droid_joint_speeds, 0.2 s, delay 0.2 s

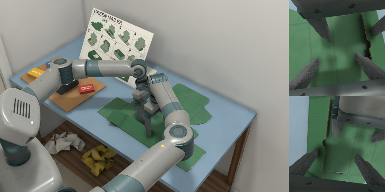R joints 91 -1 -95 65 92 -85 -33, 672 95 43, 3 0 -100, 99 16 3, 110. L joints 78 36 -78 80 92 -76 -39, 711 166 18, 6 -35 -94, -99 -16 0, 110. Torso joints 566. Base. Camera -82 -721 1237, 47 57 -67, 77 -64 0

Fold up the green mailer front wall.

[0.15, 0.35, 0.14, 0.82, 0.21, -0.10, 0.47, 0.14, -0.01, 0.00, 0.00, 0.00, -0.01, 0.01, 0.00, 0.14, 0.009, 0.000, 0.000, 0.00]
